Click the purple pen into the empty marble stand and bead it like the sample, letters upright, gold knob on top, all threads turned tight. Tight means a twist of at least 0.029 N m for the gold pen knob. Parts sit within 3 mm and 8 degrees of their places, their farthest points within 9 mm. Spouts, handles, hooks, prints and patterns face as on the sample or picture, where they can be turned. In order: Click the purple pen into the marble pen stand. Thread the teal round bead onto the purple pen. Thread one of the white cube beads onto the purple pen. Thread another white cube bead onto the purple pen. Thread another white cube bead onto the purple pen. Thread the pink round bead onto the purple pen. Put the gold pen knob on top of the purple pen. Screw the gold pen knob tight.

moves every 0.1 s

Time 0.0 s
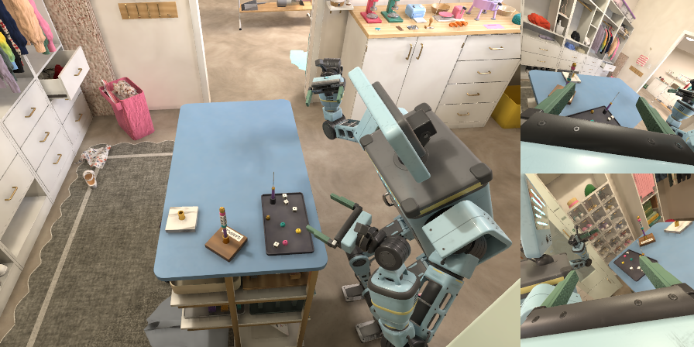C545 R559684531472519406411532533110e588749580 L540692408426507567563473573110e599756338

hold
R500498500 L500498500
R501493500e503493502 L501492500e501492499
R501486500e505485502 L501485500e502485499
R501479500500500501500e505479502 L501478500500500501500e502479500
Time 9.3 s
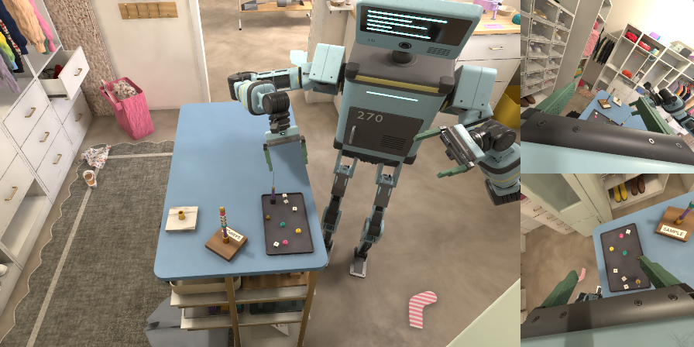C545 R523705464519582447402518493110e480682560 L610656424405507471470473591110e705716449

R491532507505505506500e499490507
R490531509505505506500e499491508
R490528510504504505500e500491508
R491527512504504505500e500493508
R491525513504504504500e500493508
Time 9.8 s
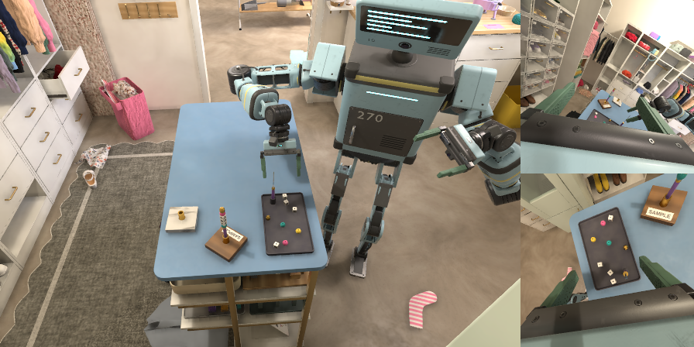C545 R518721470506588452400508502110e480677564 L610656424405507471470473591110e705716449

R491523513504504504500e500494507
R492521513503503503500e501495507
R494519512502502503500e501496507
R494518513503502502500e501496507
R495515512502503502500e501496506
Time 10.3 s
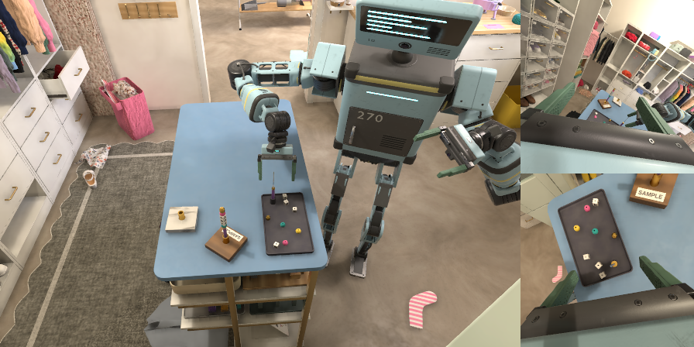C545 R514731476499590457400502507110e480674568 L610656424405507471470473592110e705716449

R495513510502503502500
R496511509
R497509508501501501500
R498507506501501501500
R499504504
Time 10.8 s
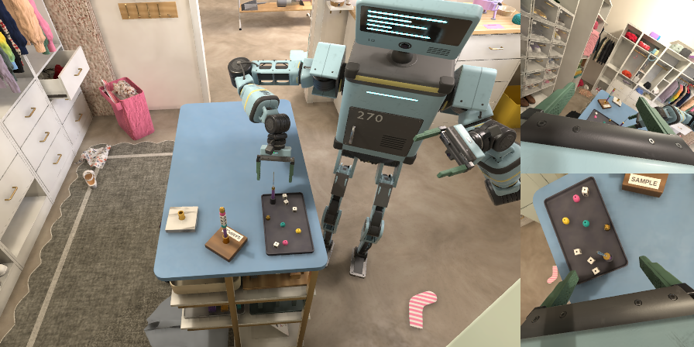C545 R513737480496591459401500510110e480673571 L610656424405507471470473591110e705716449

R499503503
hold
hold
hold
R500505498501500500460
R499512496501500500460
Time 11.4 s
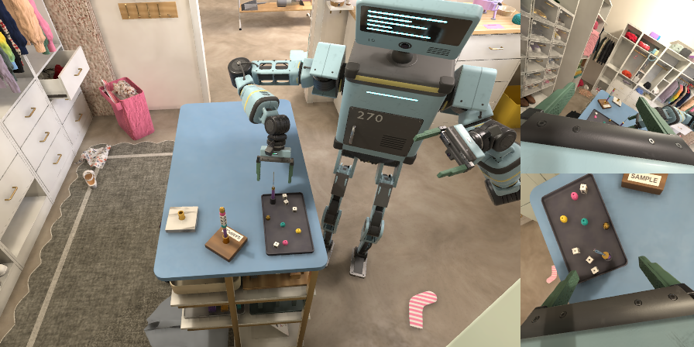C545 R513739481496591460401500510101e480673571 L610656424405507471470473591110e705716449

R499519493500500500460
R498522491499500500460
R499521491500500500460e499508487
R499519492500500500471
R499515492
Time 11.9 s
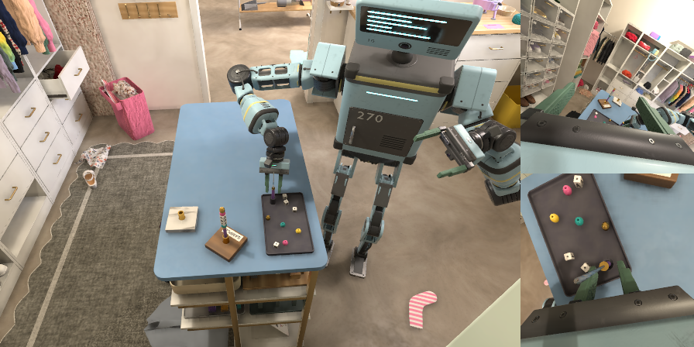C545 R512749476496591460401500510036e480678565 L610656424405507471470473591110e705716449

R499512495
R499506498
R500502500
hold
hold
R500500499500500500464
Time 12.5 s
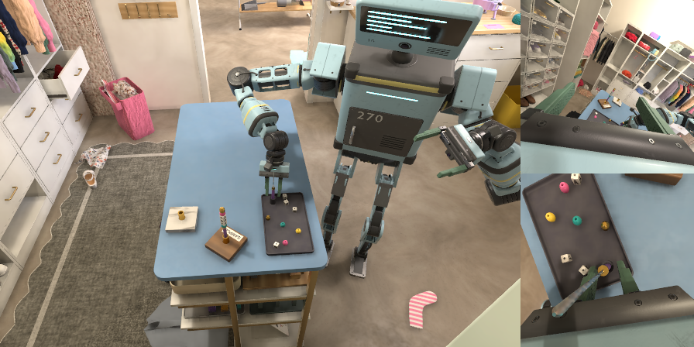C545 R512752475496591459401500510036e480680563 L610656424405507471470473591110e705716449

hold
hold
hold
hold
hold
R500496500
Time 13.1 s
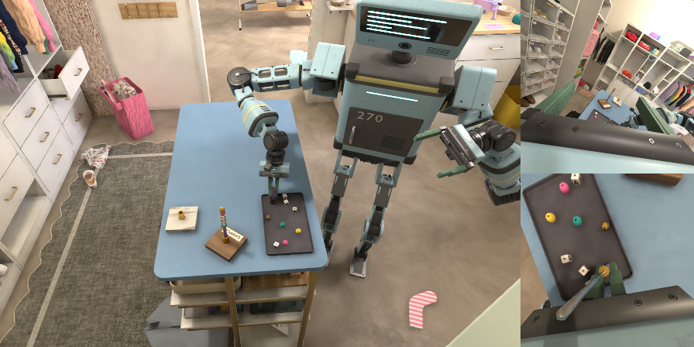C545 R512752475496591460401500510011e480680563 L610656424405507471470473591110e705716449

R500491500
R500483500
R501476501
R500471500
R498469499500501500500
